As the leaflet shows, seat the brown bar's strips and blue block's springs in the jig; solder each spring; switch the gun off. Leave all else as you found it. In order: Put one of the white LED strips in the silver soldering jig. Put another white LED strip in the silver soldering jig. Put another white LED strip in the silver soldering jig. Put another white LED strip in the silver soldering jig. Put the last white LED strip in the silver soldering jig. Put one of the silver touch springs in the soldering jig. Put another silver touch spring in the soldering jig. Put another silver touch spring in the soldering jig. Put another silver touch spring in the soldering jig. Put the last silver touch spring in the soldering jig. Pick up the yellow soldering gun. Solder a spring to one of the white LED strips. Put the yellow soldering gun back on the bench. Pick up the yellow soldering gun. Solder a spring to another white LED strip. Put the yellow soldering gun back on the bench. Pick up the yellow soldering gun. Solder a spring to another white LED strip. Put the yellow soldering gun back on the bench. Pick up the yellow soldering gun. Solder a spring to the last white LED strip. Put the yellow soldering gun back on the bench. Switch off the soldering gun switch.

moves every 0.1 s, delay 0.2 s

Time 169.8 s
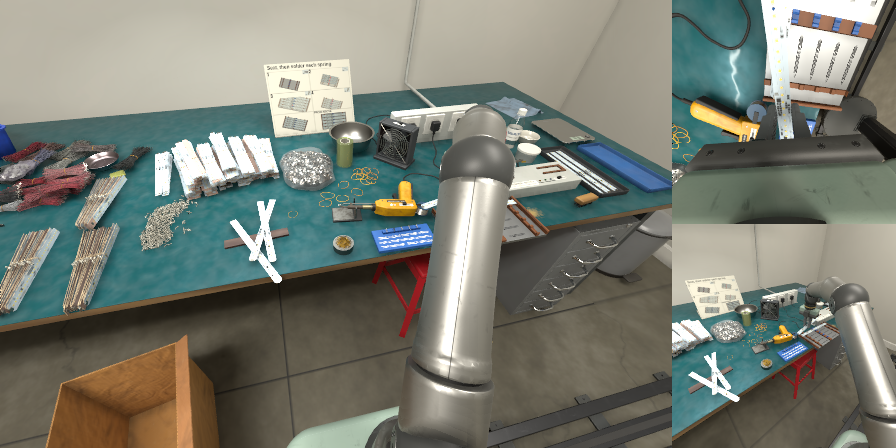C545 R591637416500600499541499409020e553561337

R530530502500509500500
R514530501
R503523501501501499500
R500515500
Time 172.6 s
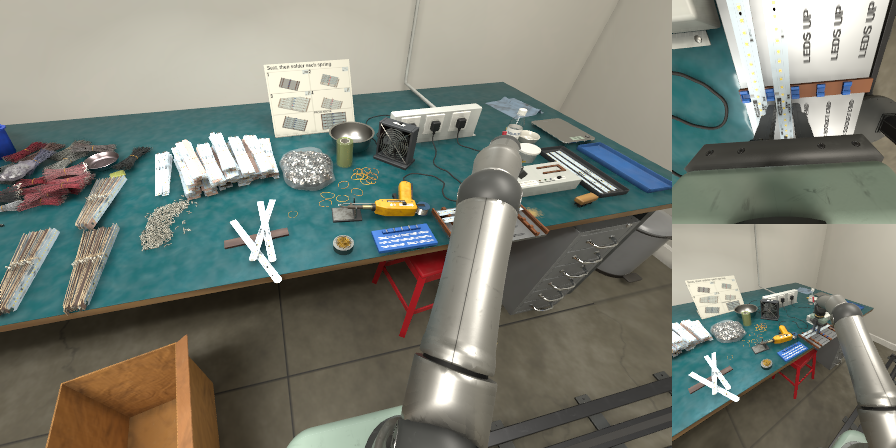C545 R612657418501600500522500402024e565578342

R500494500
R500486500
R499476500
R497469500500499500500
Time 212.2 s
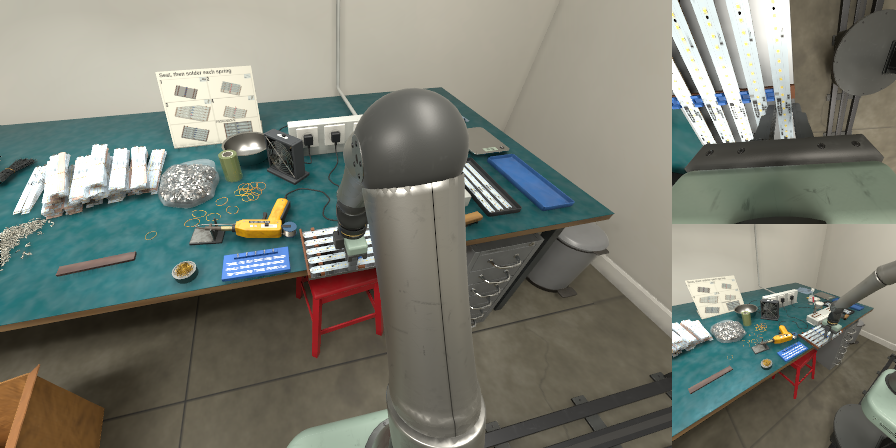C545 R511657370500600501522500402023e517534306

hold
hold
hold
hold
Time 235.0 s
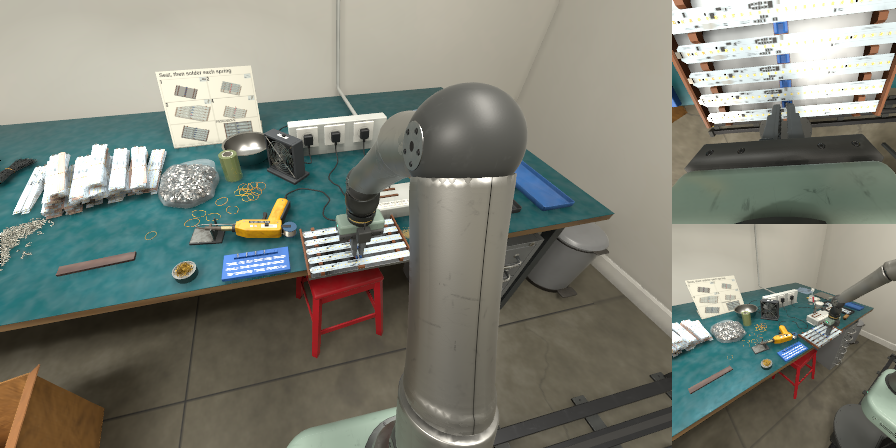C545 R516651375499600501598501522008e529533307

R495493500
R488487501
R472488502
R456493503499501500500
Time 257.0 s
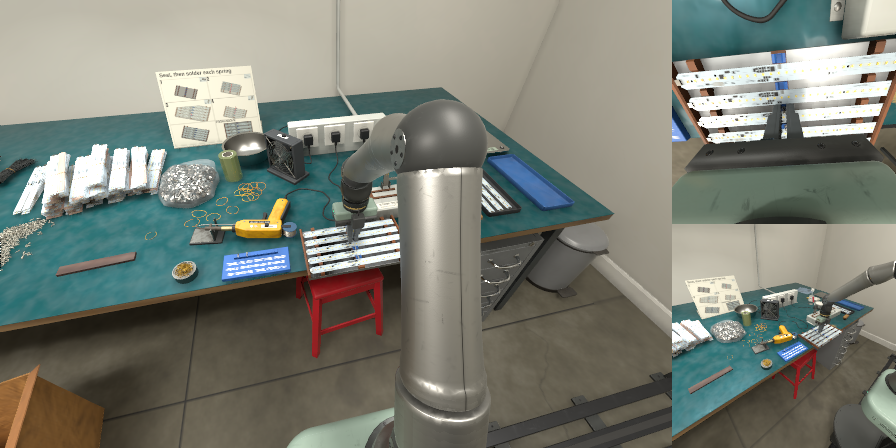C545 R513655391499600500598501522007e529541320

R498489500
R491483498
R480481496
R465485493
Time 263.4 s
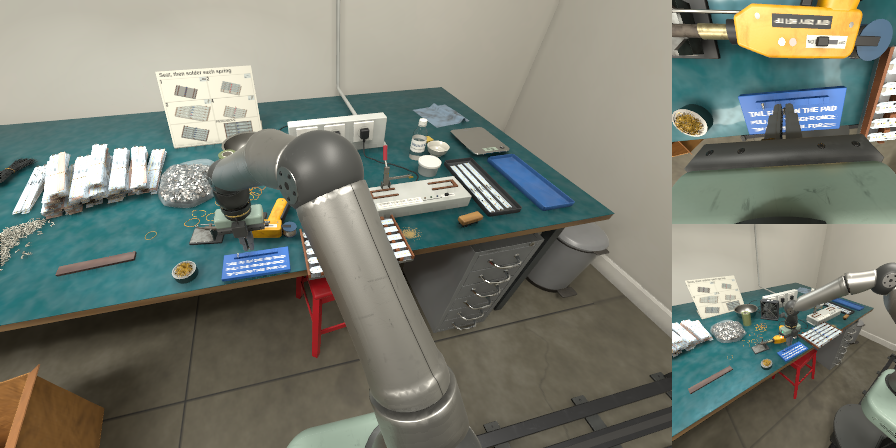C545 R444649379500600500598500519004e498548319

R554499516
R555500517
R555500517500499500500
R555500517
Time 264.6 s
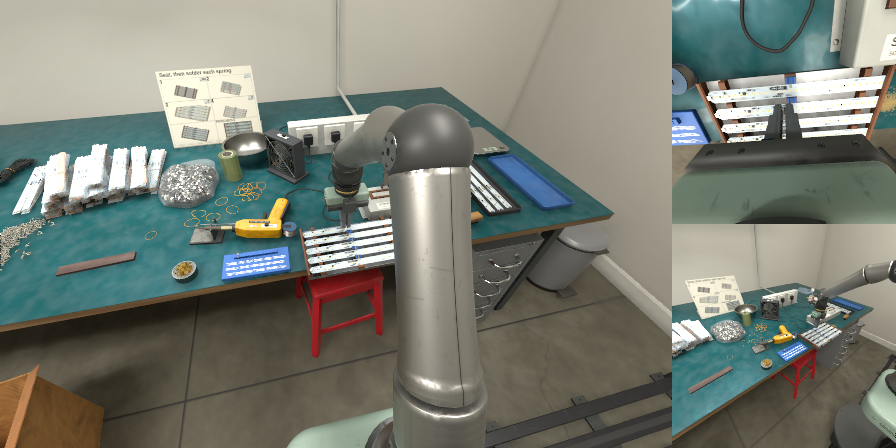C545 R510649398500600500598500521004e528543323

hold
hold
hold
hold
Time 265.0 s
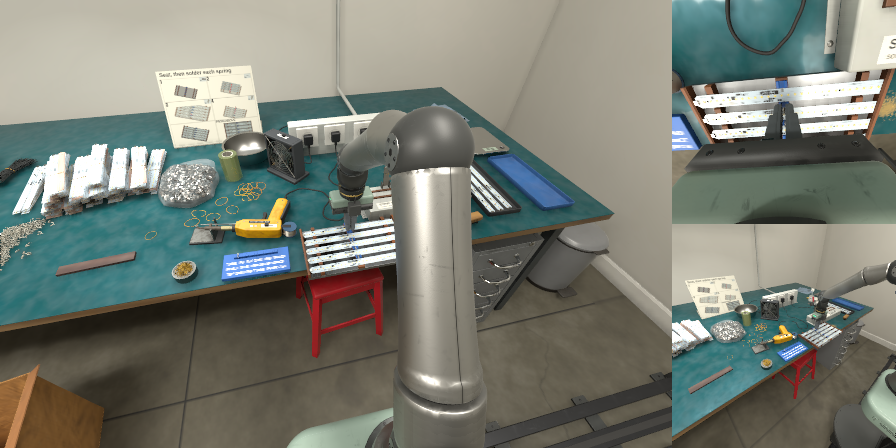C545 R511652399500600500598500521004e528545324

hold
hold
hold
hold
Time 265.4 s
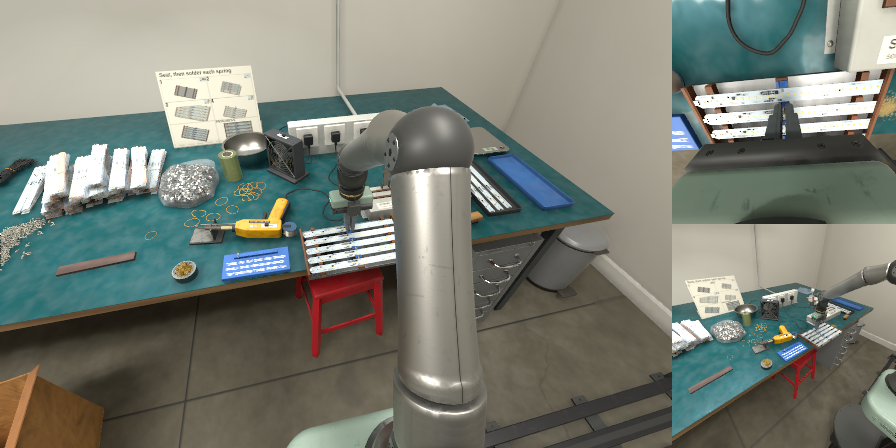C545 R511652399500600500598500521004e528545324

R500501499
R500504499
R501507499
R501507500
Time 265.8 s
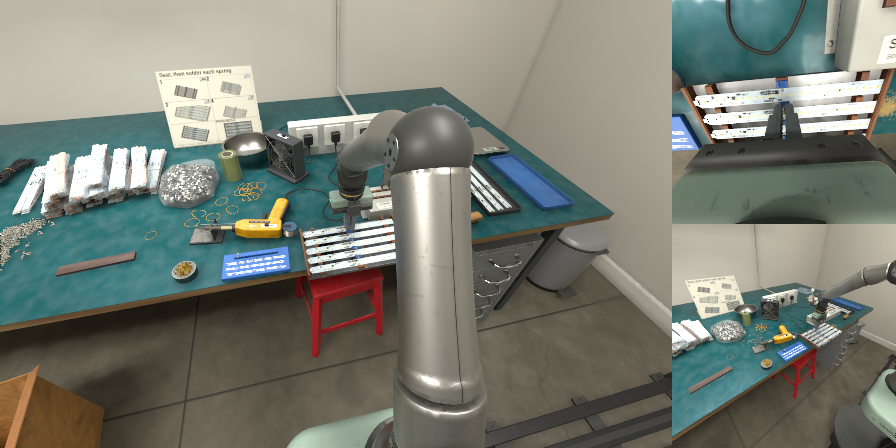C545 R511652399500600500598500521004e528544324

R500505500
hold
hold
hold
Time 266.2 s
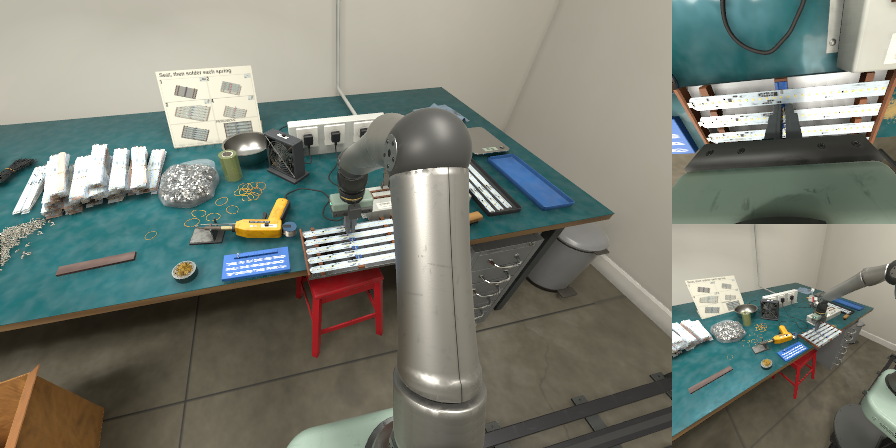C545 R512654399500600500598500521004e528545325

hold
hold
hold
R500500500500499500504
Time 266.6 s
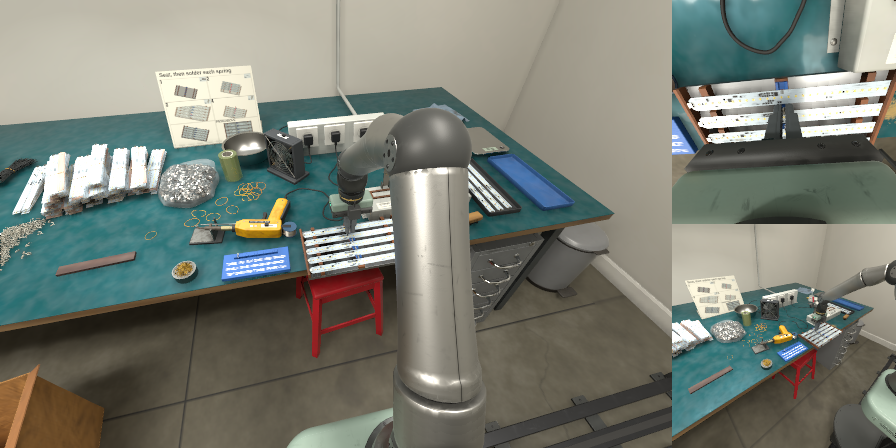C545 R512655399500600500598500521004e528545325

hold
hold
hold
hold
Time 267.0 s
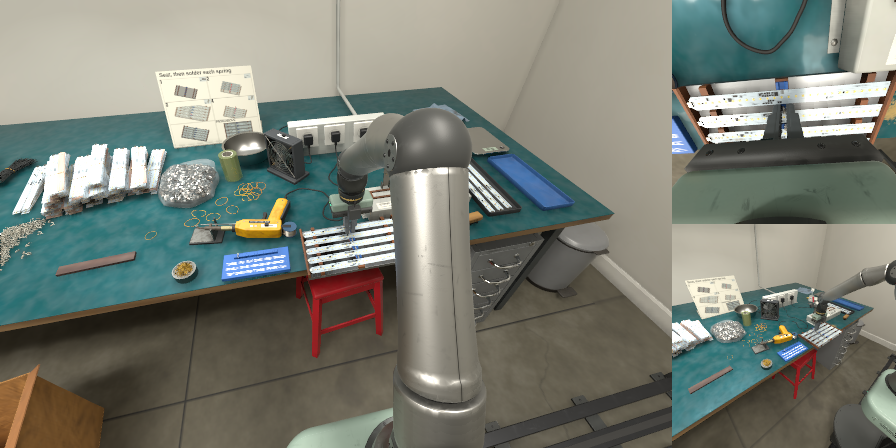C545 R512655399500600500597500522007e528545325

hold
hold
hold
hold
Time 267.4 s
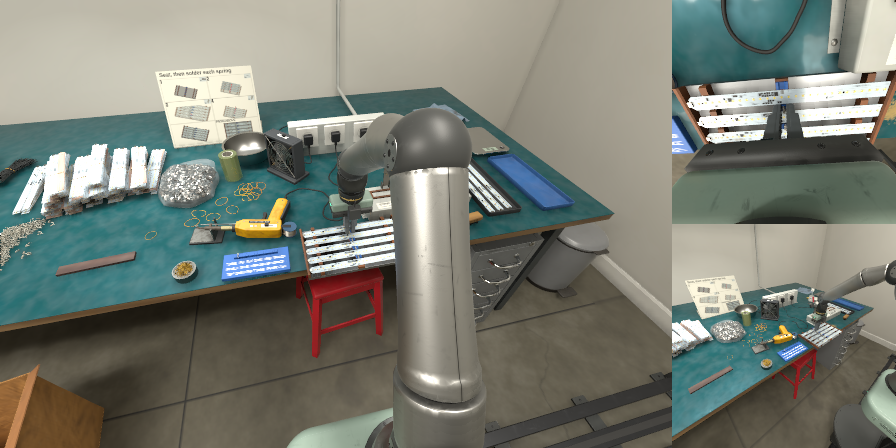C545 R512655399500600500597500522007e528545325

hold
hold
R500498500
R500495500
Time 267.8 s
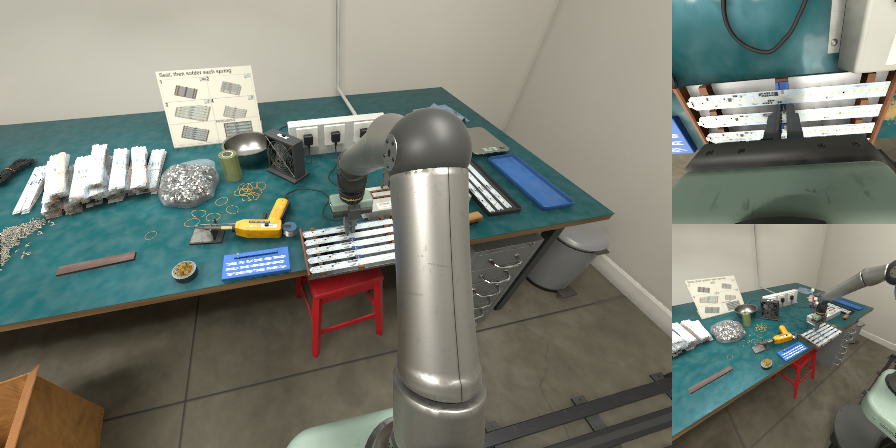C545 R512655399500600500597500522007e528545325

R498495501
R497497501500500500493
hold
R500501500
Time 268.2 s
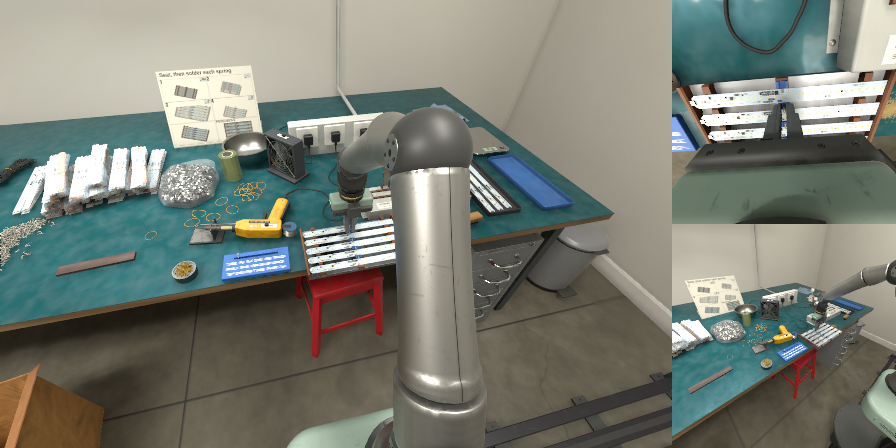C545 R511653399500600500597500522007e528545325

R500503501
R500504500
R500503500
R500503500
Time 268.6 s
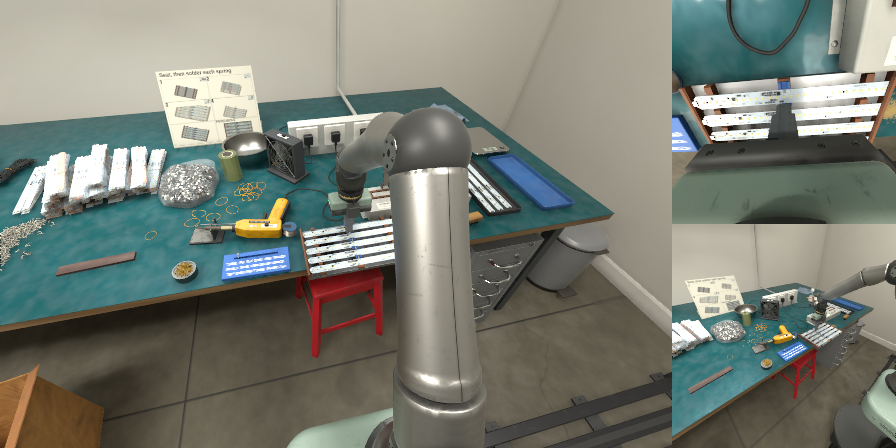C545 R511653399500600500597500522000e528545325

hold
hold
R499501500
hold
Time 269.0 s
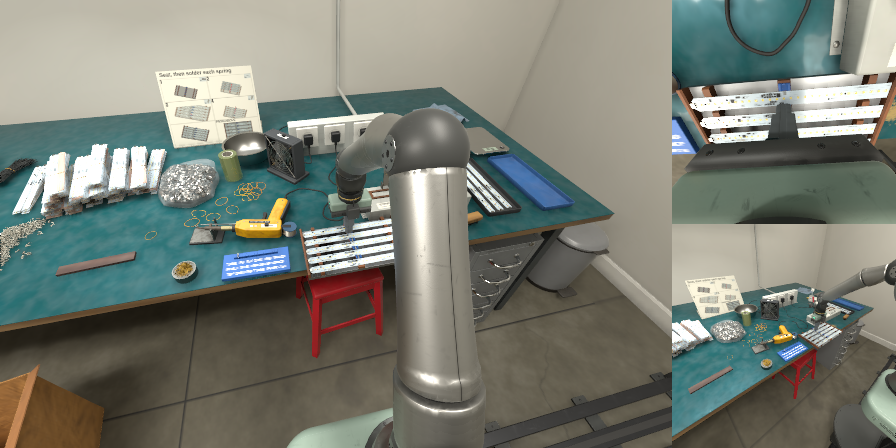C545 R511654399500600500597500522000e528546325

R499501499
hold
R500499500
R500496500
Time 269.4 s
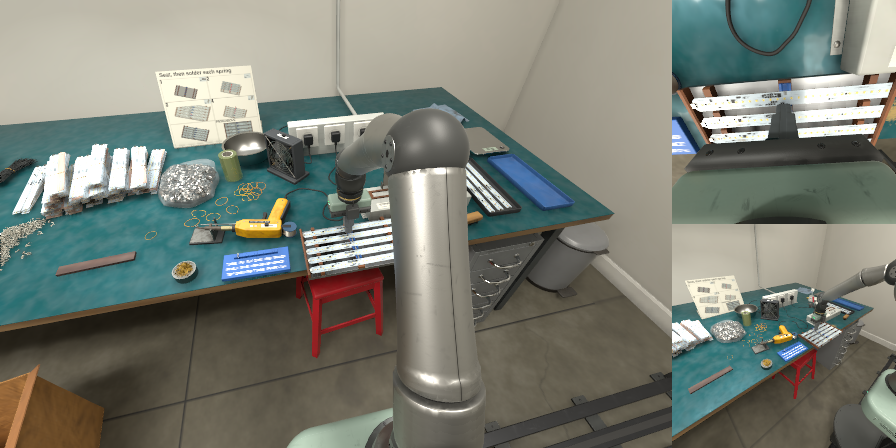C545 R510654399500600500597500522000e528546325

R500493500
R500492500500500500510
R500494501500501500509
R500495501
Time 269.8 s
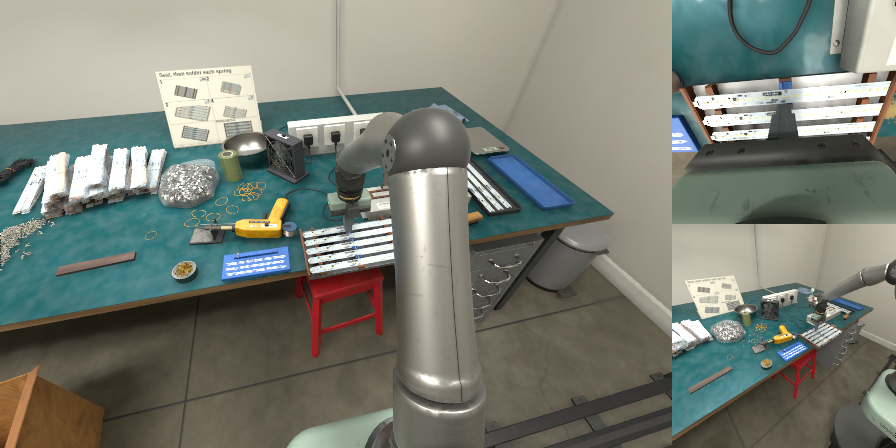C545 R510653399500600500597500522000e528545325

hold
hold
hold
hold
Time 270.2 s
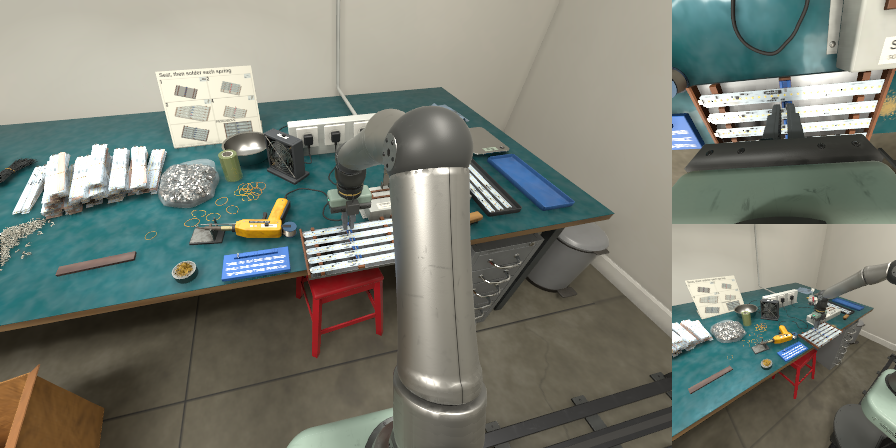C545 R510651399500600500598500521008e528544324

hold
hold
hold
hold
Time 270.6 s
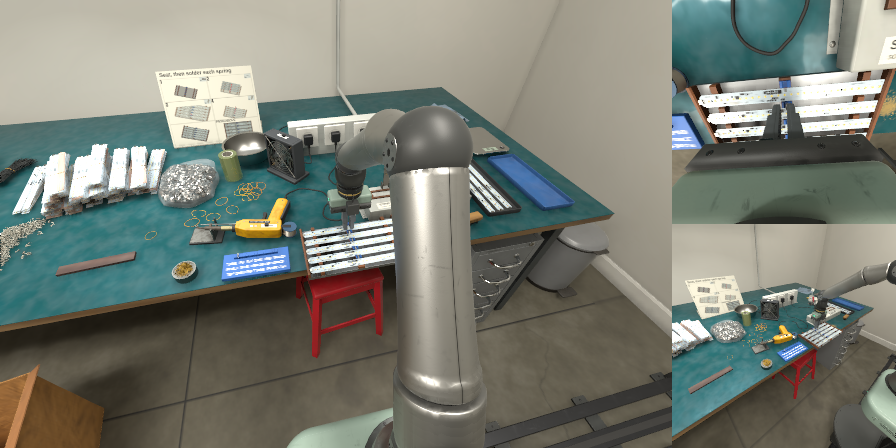C545 R510651399500600500598500521008e528544324

hold
hold
hold
hold
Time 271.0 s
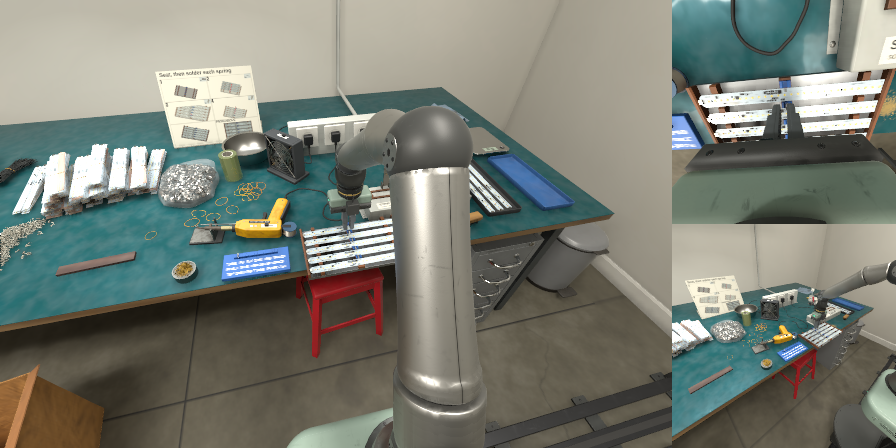C545 R510651399500600500598500521008e528544324

hold
hold
hold
hold
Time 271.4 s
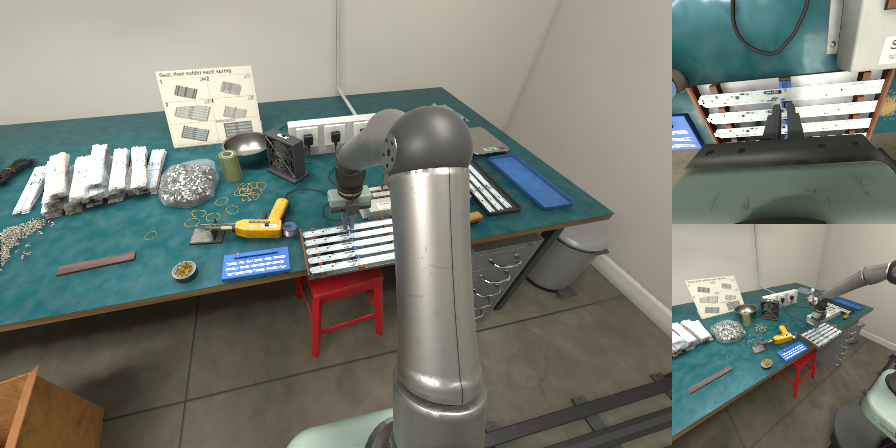C545 R510651399500600500598500521008e528544324

hold
hold
hold
hold
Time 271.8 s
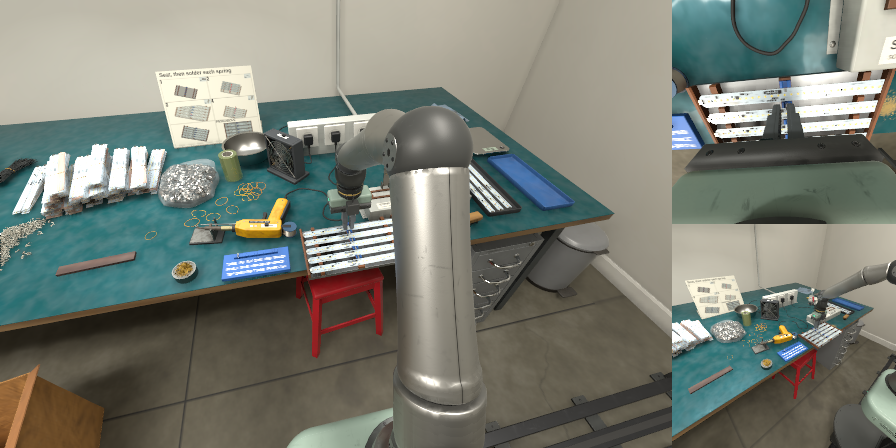C545 R510651399500600500598500521008e528544324

hold
hold
hold
hold
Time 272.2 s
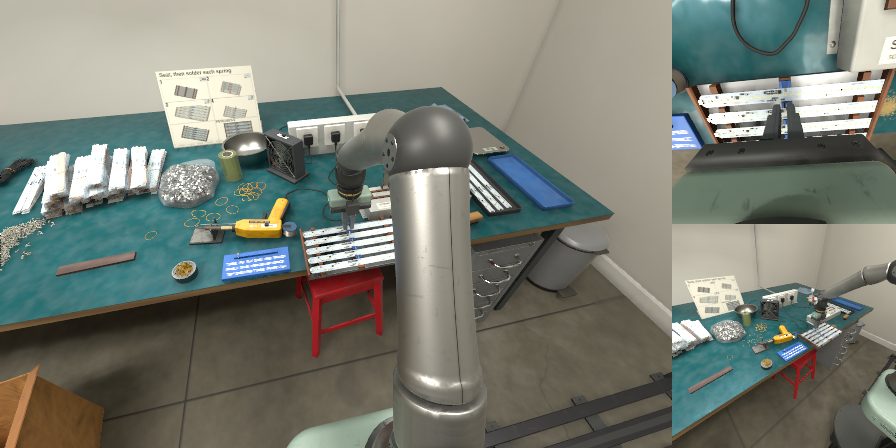C545 R510651399500600500598500521008e528544324

hold
hold
hold
hold
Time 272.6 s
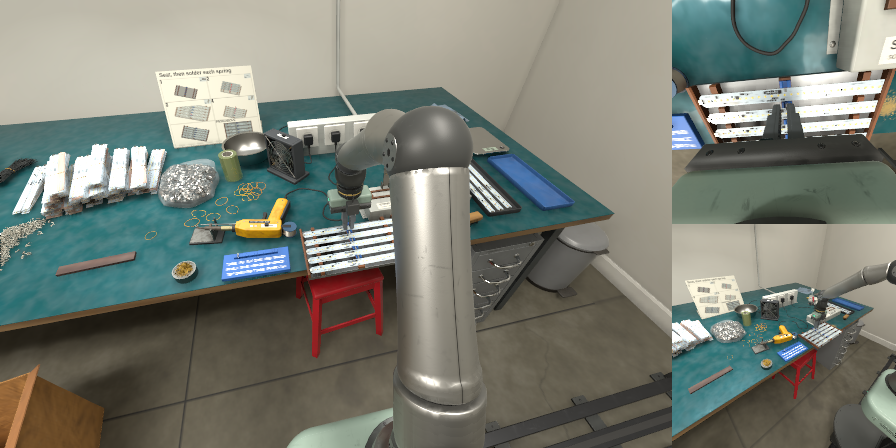C545 R510651399500600500598500521008e528544324

hold
hold
hold
hold
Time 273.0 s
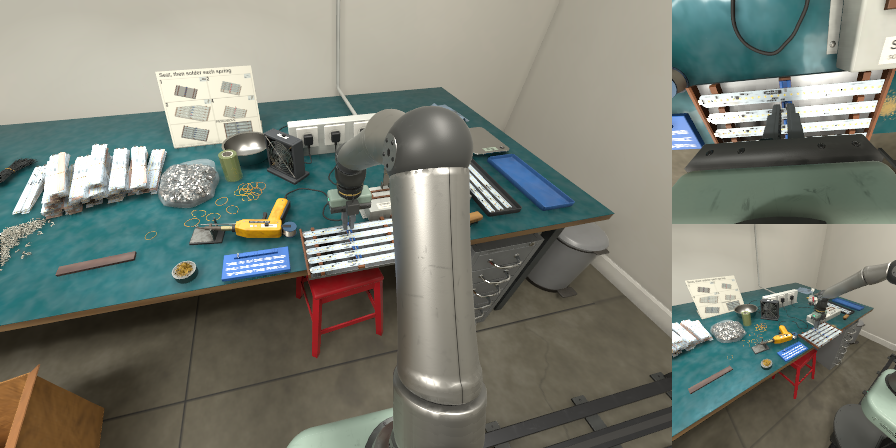C545 R510651399500600500598500521008e528544324

hold
hold
hold
hold
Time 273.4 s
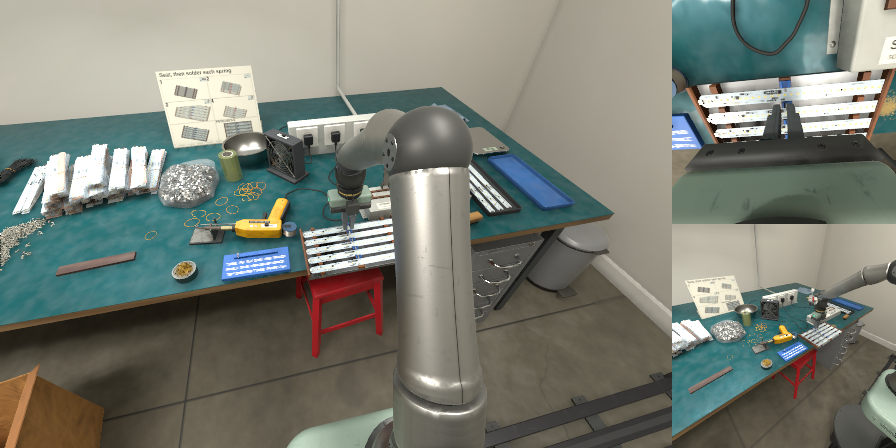C545 R510651399500600500598500521008e528544324

hold
hold
hold
hold
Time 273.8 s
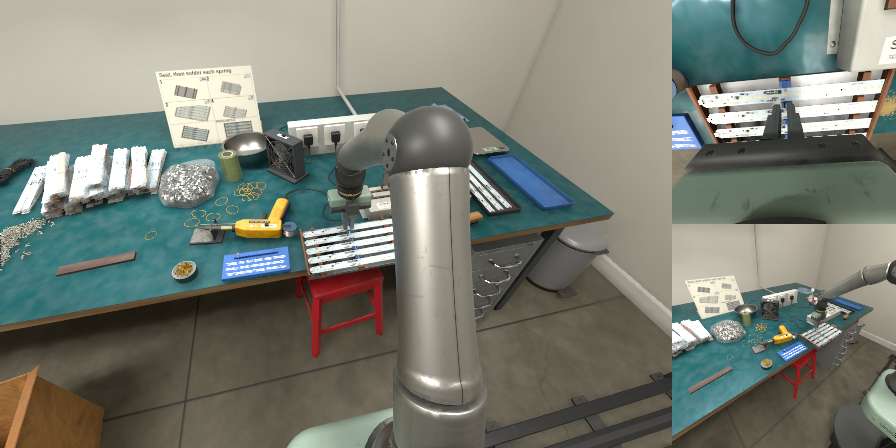C545 R510651399500600500598500521008e528544324

hold
hold
hold
hold
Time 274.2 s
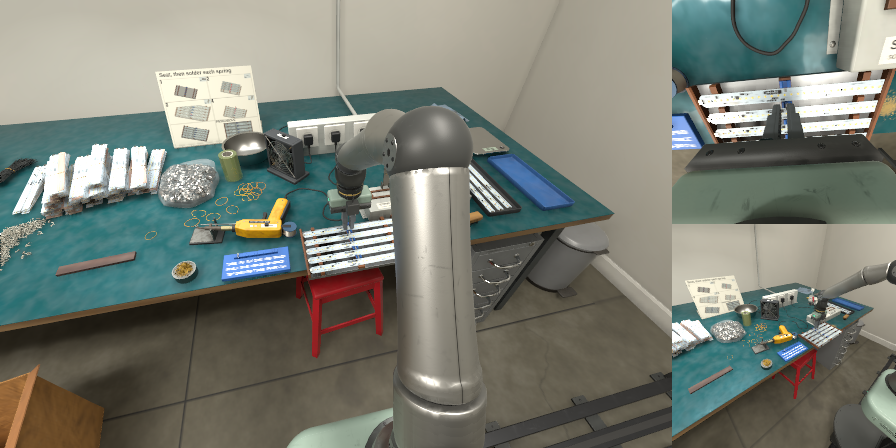C545 R510651399500600500598500521008e528544324

R501504499500500500492
R501508499
R501508500
R501505500
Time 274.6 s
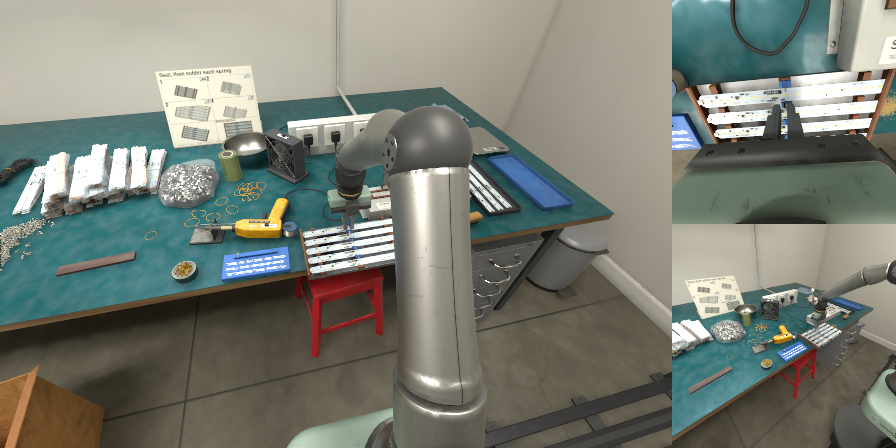C545 R510651399500600500598500521007e528544324

R500504500
R500503500
R500502500
R500501500
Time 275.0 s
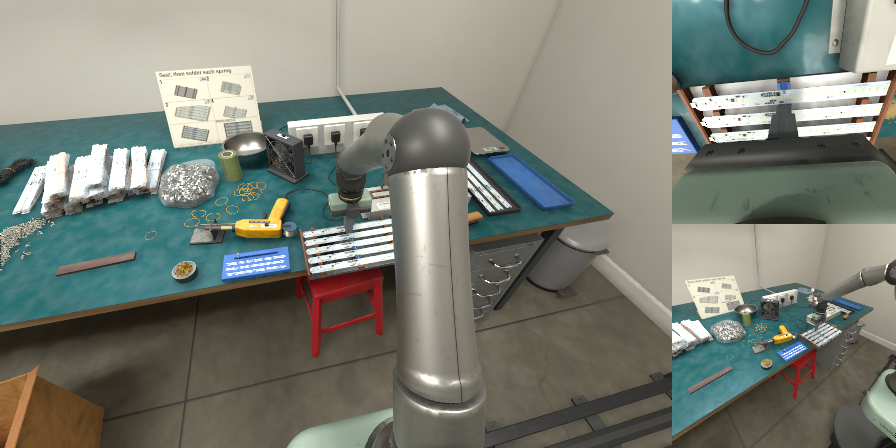C545 R511654399500600500598500521000e528545325

R500501501
R499501501
hold
hold
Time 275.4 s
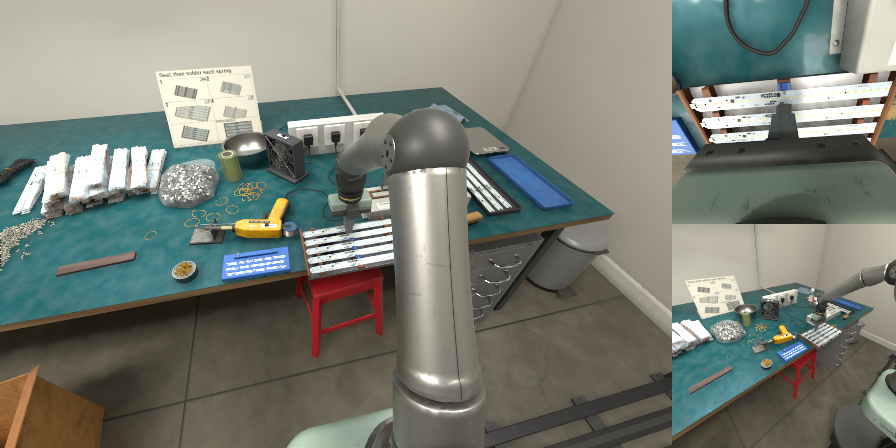C545 R511654399500600500598500521000e528546325

R500499501
R500496501
R500493500
R500492500500500500510
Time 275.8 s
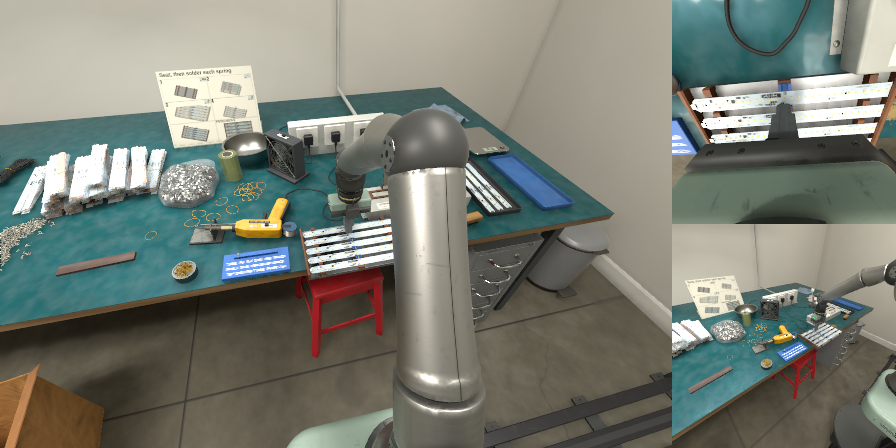C545 R510654399500600500598500521000e527546325

R500494500500500500509
R500495500
hold
hold
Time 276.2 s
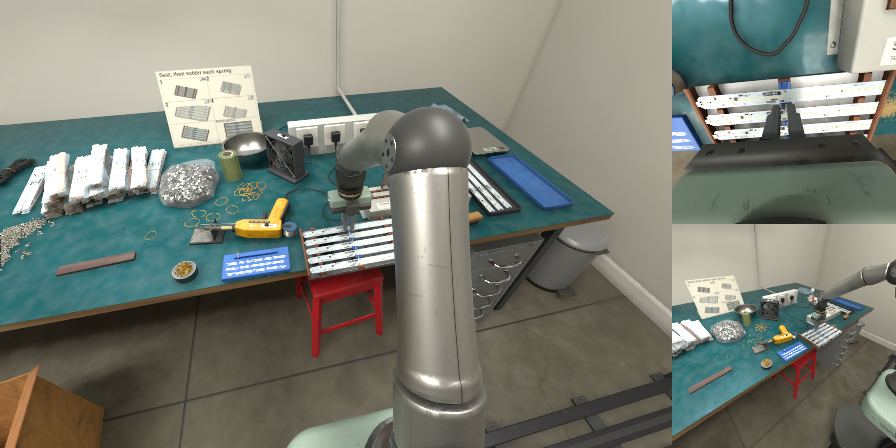C545 R510651399500600500598500521008e528545324

hold
hold
hold
hold
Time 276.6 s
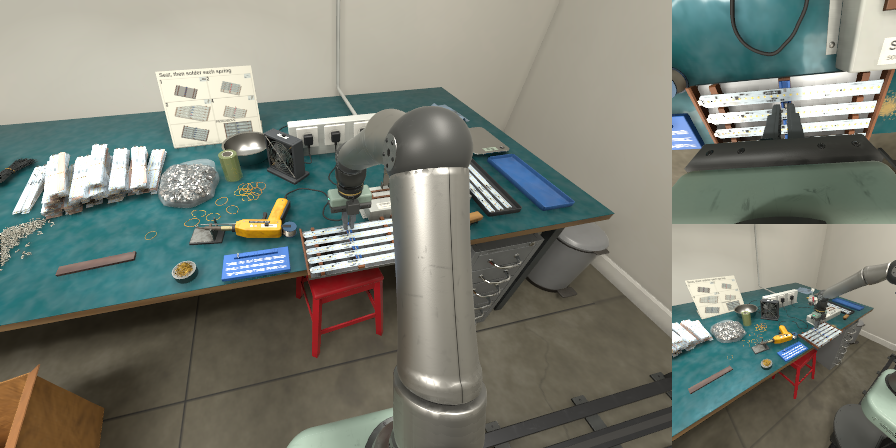C545 R510651399500600500598500521008e528544324

hold
hold
hold
hold
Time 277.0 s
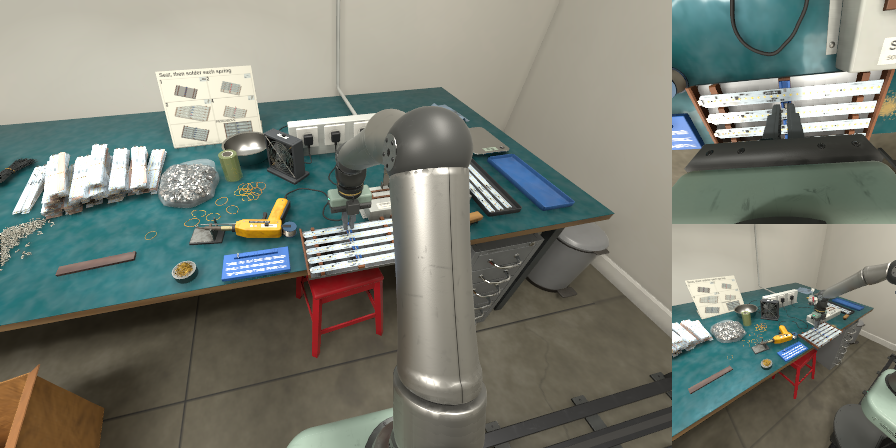C545 R510651399500600500598500521008e528544324

R495493499
R488487496
R472488491
R457493487
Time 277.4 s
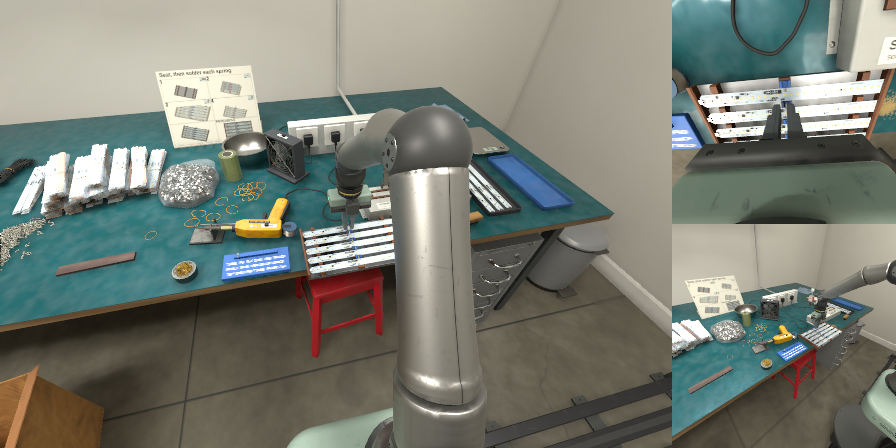C545 R510650399500600500598500521008e527544323

R446496484
R442499483500501500500
R440500482
R439500482500501500500
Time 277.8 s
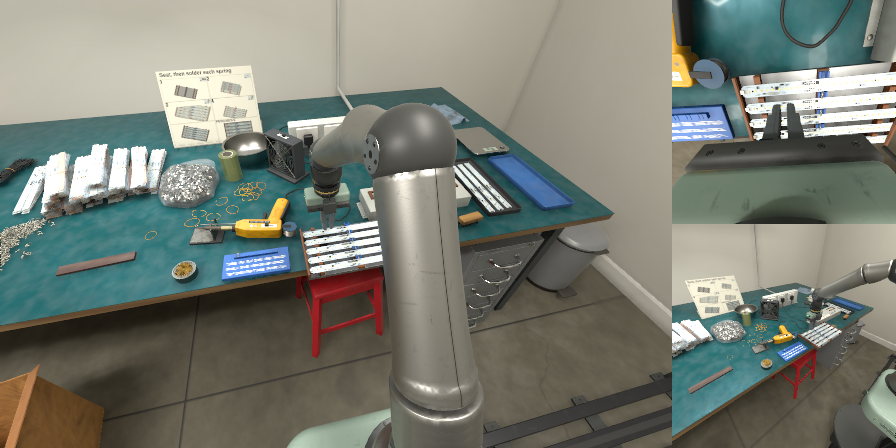C545 R492646394500600500598500521008e520542320

R439500482
R440500482
R441500482500501501500
R441502482e474512501
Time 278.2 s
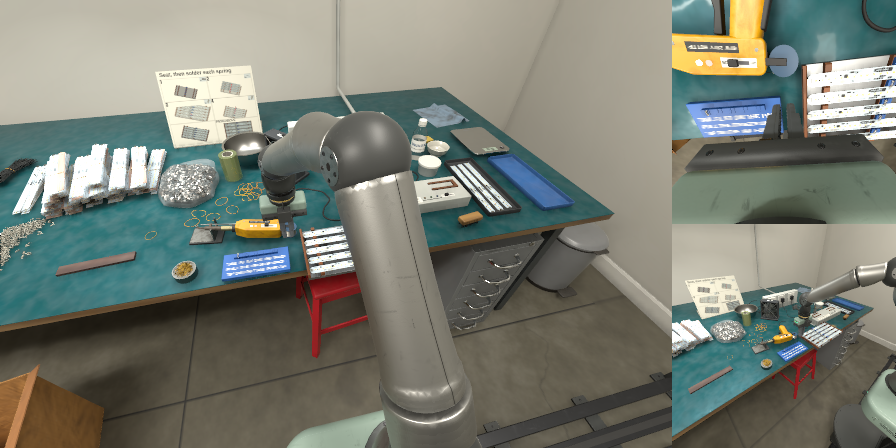C545 R465646386500600500598500520008e508544318

R449505484
R461508489500501500500
R477511494
R492513497
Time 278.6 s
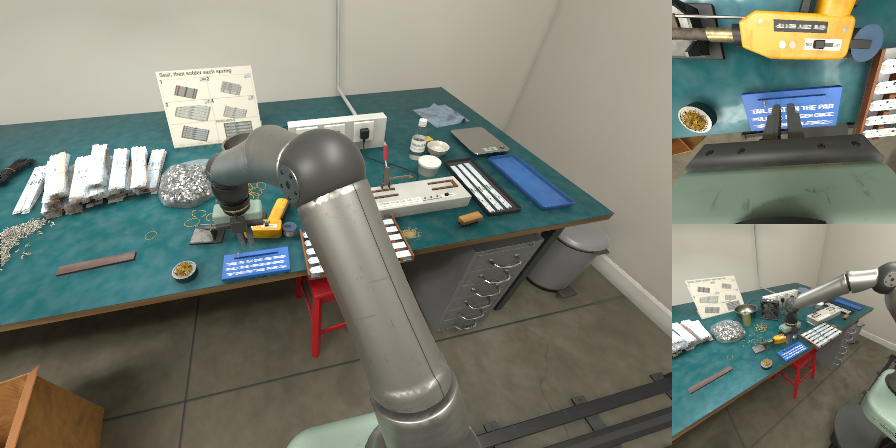C545 R440647378500600500598500519008e496549318

R499508500
hold
hold
hold
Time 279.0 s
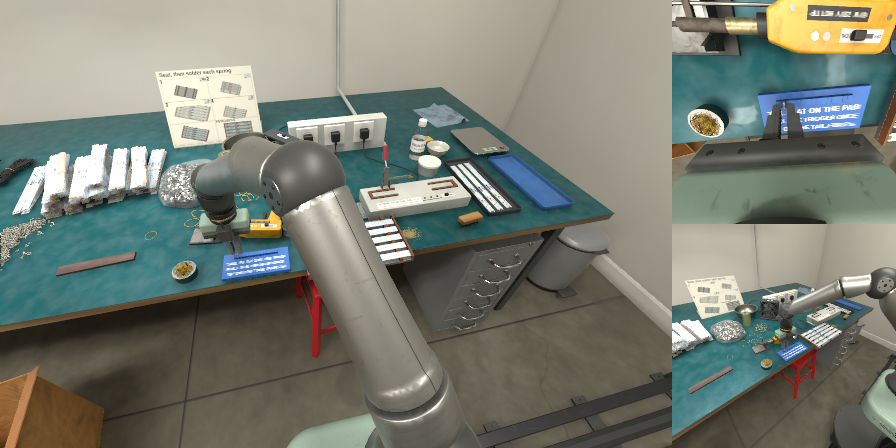C545 R434651376500600500598500518008e491552319

hold
hold
hold
hold
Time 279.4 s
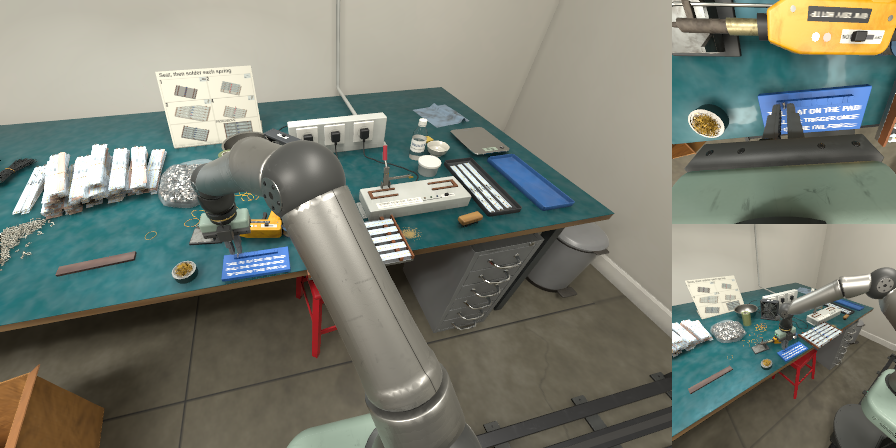C545 R434651376500600500598500518008e492552319

R500504500
R501507500
R501508500
R500506500
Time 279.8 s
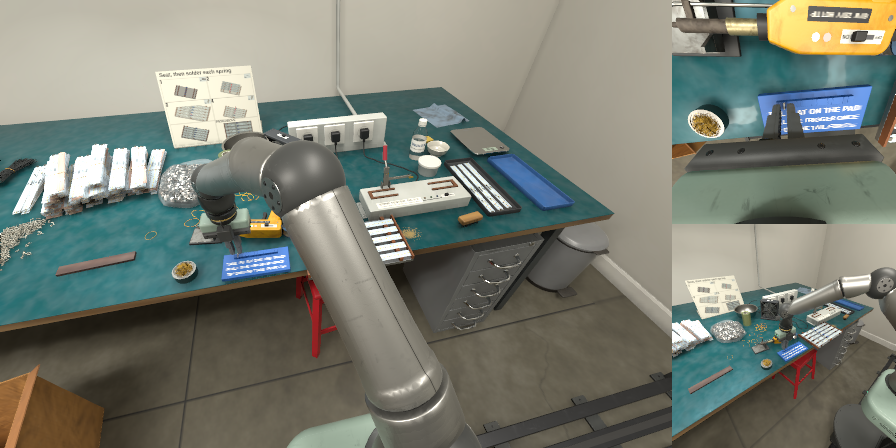C545 R434652377500600500598500518008e491553320

R500505500
R500503500500499500500
hold
hold
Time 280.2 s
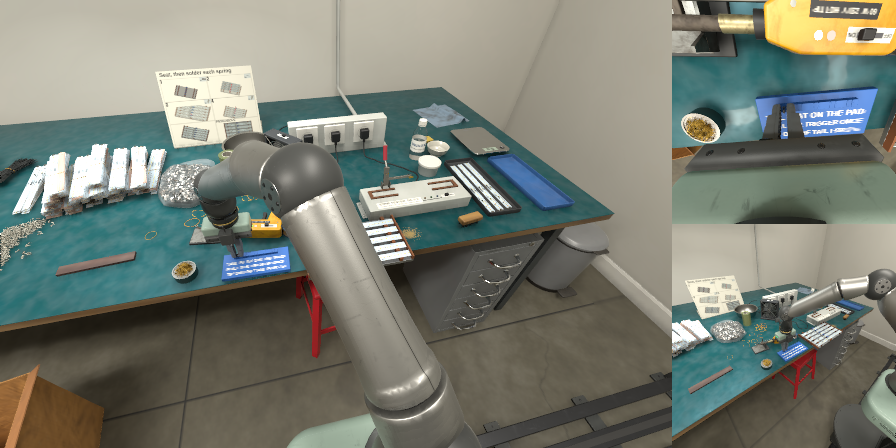C545 R434655376500600500598500518008e491554320

R500501500
hold
hold
hold
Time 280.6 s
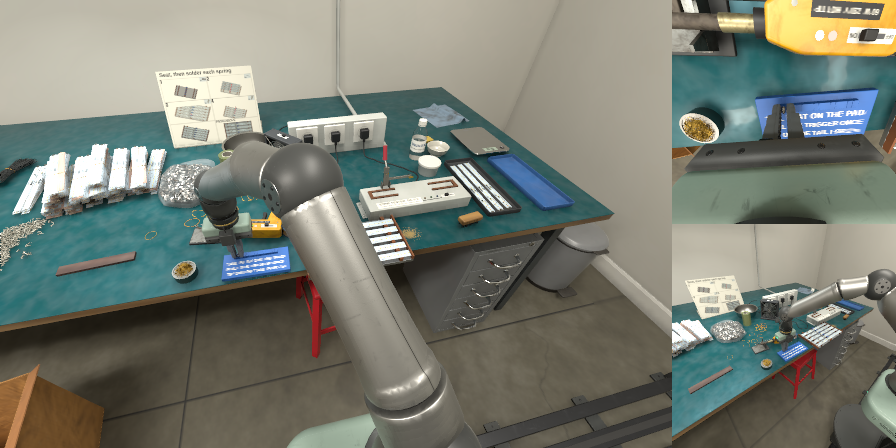C545 R434655376500600500598500519008e491554320

R500500500
R500499500
R499500500
hold
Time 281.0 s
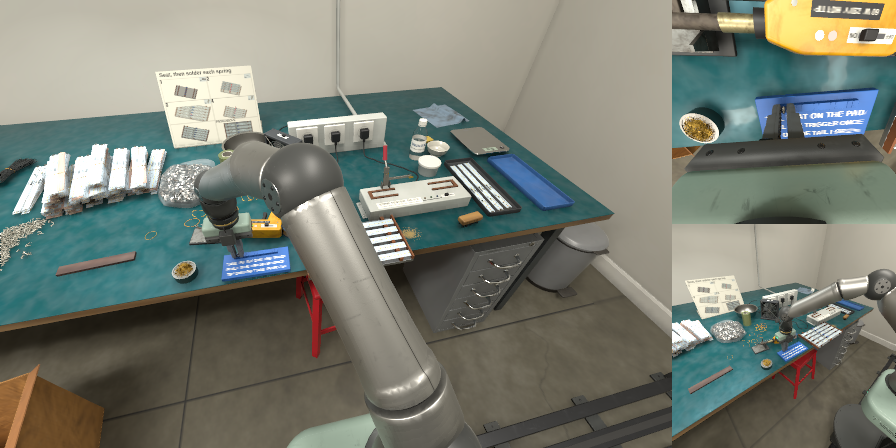C545 R434655376500600500598500519008e491554320

R500501500
hold
hold
hold
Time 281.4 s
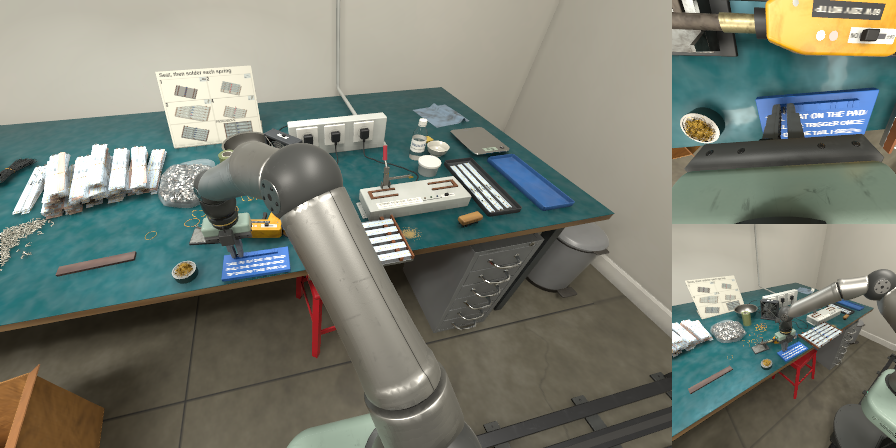C545 R434655376500600500598500519008e491554320

hold
hold
hold
R500500500500500500503
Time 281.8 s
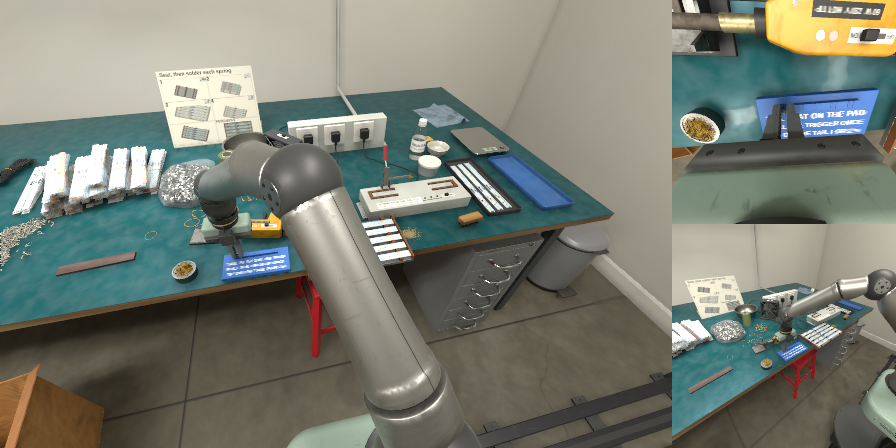C545 R434655376500600500598500519008e491554320

R500500500500500500503
R500500500500500500496
hold
R500500500500500500497
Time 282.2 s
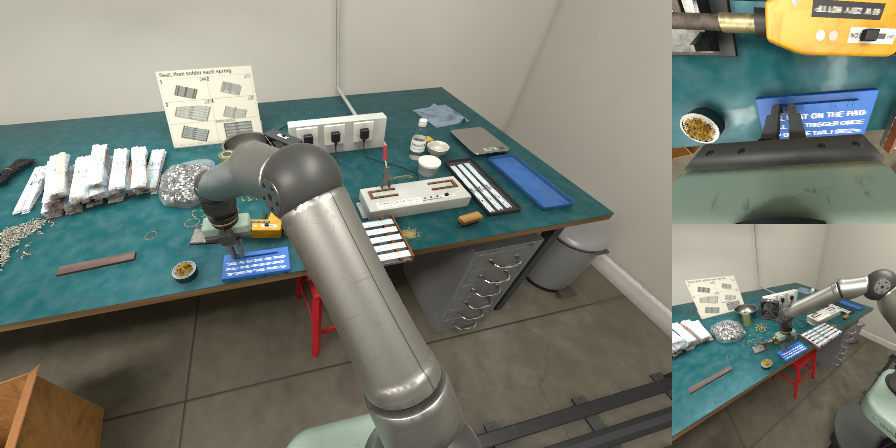C545 R434655376500600500598500519011e491554320

hold
hold
R500495500500500500509
R502489501
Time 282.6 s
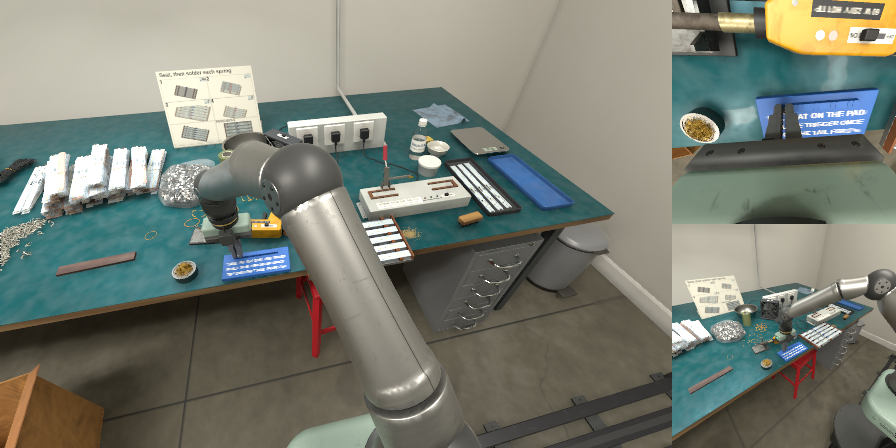C545 R434655376500600500598500519004e491554320

R510483504
R521481509
R536486515
R548493520
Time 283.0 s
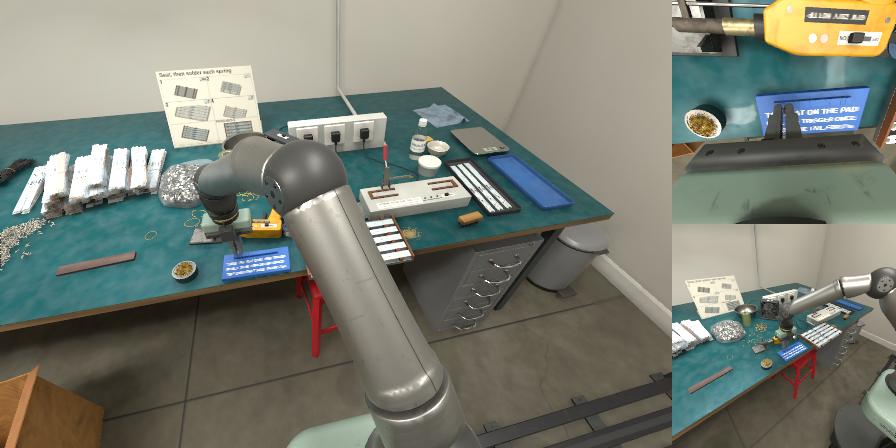C545 R436651377500600500598500519004e493552319

R555498522
R556500522500499500500
R556500523
R556500523
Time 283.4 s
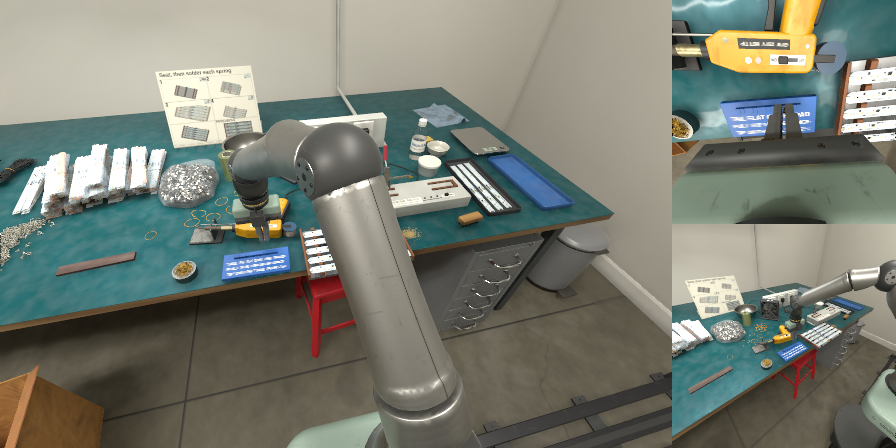C545 R456647385500600500598500519004e504547320

R556500523500499499500
R556500522
R556500522500499500500
R554501522
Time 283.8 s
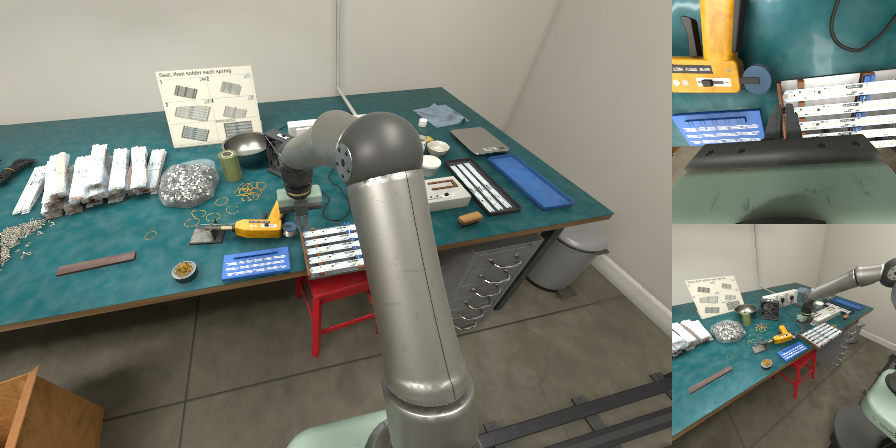C545 R481647396500600500598500521004e515545323

R546504519
R536508514
R521511509
R508512504
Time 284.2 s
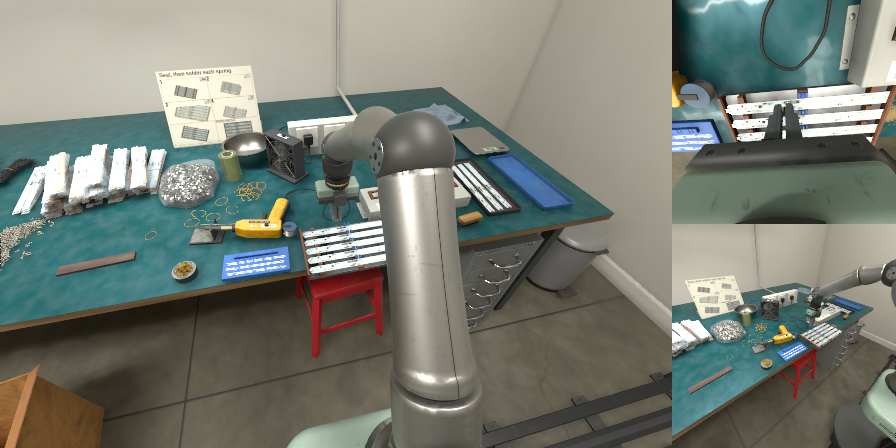C545 R504647405499600500598501521004e525547327

hold
R500502499
hold
hold
